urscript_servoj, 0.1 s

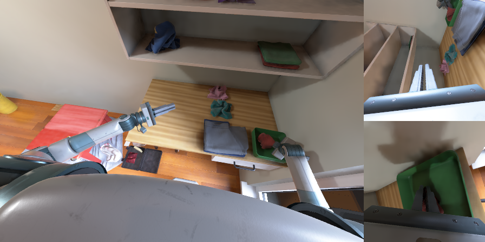R joints -6 36 0 94 14 -58 129, 530 -571 841, 50 -29 -82, -71 41 -58, 9. L joints 8 52 -41 116 156 -9 171, 539 139 1102, 60 -80 -5, -23 -11 -97, 8. Torso joints 933. Base. Head 10 58. Camera 121 12 1643, 52 9 -85, 17 -98 0
servoj([-0.1116, 0.6237, -0.0004, 1.6382, 0.2433, -1.0072, 2.2560]) # right
rq_move(237) # right
servoj([0.1354, 0.9115, -0.7117, 2.0195, 2.7210, -0.1559, 2.9869]) # left
rq_move(240) # left
set_torso([0.933])
set_base([0.000, 0.000, 0.0000])
set_head([0.1744, 1.0130])

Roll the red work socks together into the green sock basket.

servoj([-0.1421, 0.6078, 0.0072, 1.6586, 0.2217, -0.9992, 2.2674]) # right
rq_move(241) # right
rq_move(237) # left
set_base([0.000, 0.000, 0.0001])
